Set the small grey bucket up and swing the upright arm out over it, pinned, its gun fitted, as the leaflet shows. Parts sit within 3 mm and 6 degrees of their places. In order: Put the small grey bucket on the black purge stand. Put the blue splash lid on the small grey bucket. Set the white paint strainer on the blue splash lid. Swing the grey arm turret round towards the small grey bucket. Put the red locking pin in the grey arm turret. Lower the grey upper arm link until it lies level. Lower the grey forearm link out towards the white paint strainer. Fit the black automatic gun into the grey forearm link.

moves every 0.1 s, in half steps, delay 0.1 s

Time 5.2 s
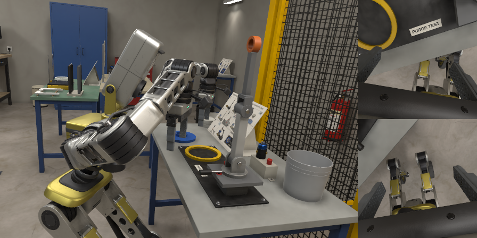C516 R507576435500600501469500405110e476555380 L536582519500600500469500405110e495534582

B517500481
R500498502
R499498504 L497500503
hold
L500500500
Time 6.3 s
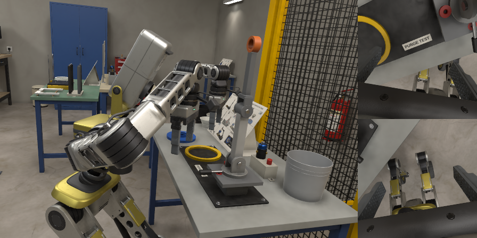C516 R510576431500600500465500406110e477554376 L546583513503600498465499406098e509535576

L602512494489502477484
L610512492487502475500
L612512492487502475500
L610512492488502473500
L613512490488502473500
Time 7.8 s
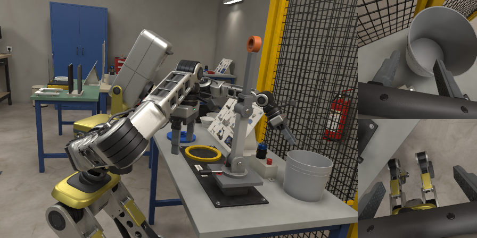C516 R510576431500600500465500406110e477554376 L630593508560572466456494410054e536553565

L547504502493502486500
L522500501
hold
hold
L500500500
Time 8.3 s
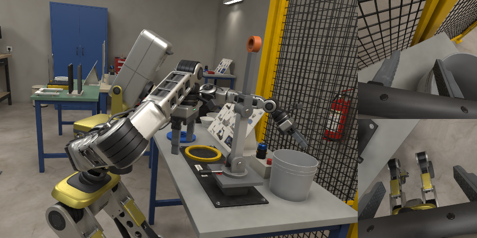C516 R510576431500600500465500406110e477554376 L641594509566564462455494411054e540559562

L500500500500498500500
L490500498500494500500
L477498495500492500500
L454496494500484500500
L438498492500478500500
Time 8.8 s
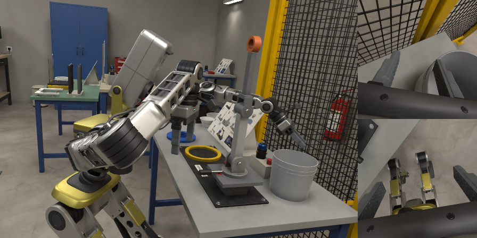C516 R510576430500600500465500406110e477554376 L639594508568564464458494409054e539556562

L428500490500476500500e459446509
L432504493500476500500e468466513
L448504495500480502500e481484512
L466502497498486502500e490492508
L484502499e495498505
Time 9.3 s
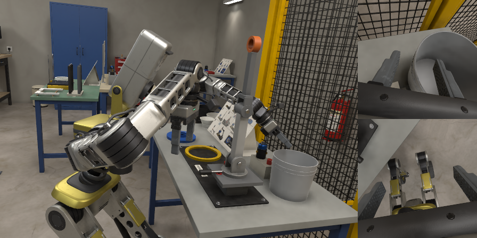C516 R510576431500600500465500406110e477554376 L623594506574564478477494403054e530545566

L496500501500498500500e500500502
L500500500
hold
L502502498
L507508497
L513516497e515518497
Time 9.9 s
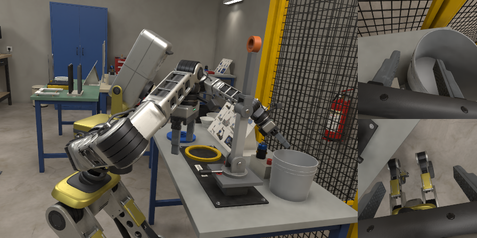C516 R510576431500600500465500406110e477554376 L621595506574564480480493402054e529545566

L524530493e524528493
L534542493e530530484
L535542491
L531536490
L522526495
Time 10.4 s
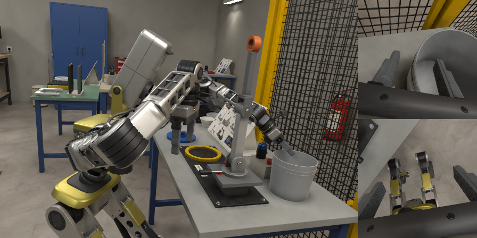C516 R510576431500600500465500406110e477554376 L627603504574564480480493402054e535550563

L513514497
L504506499
hold
hold
hold
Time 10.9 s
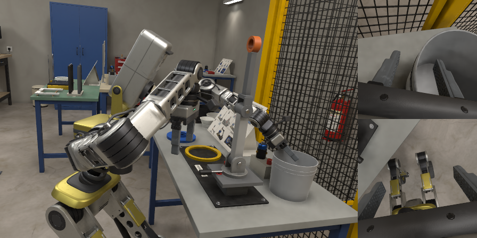C516 R510576431500600500465500406110e477554376 L630607503574564480479493402054e537552560

L500498500500500500460
L500498500500500500460
L500500500500500500460
L500500500500500500481
hold
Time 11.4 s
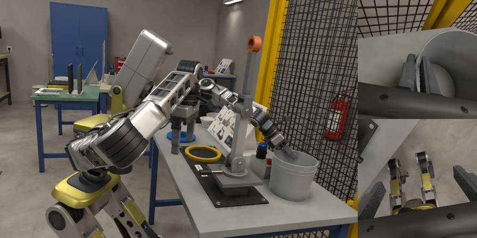C516 R510576431500600500465500406110e477554376 L630607503574564480479493402008e537552560

hold
L500496500
L500490500
L500478500
L500468500
L500466500
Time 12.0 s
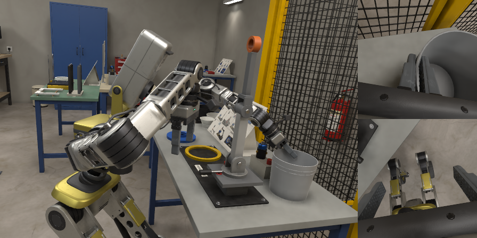C516 R510576431500600500465500406110e477554376 L631605504574564481479494402008e537552560

L500472500
L498480498
hold
L500496500
hold
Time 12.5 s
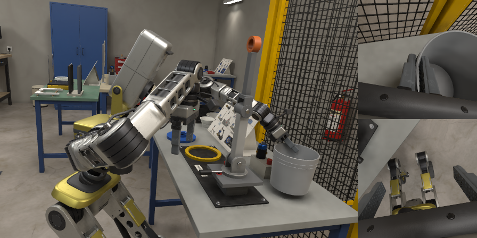C516 R510576431500600500465500406110e477554376 L630599503574564480479494402008e536550561

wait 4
L498498502
hold
hold
hold
L491486502498506502500
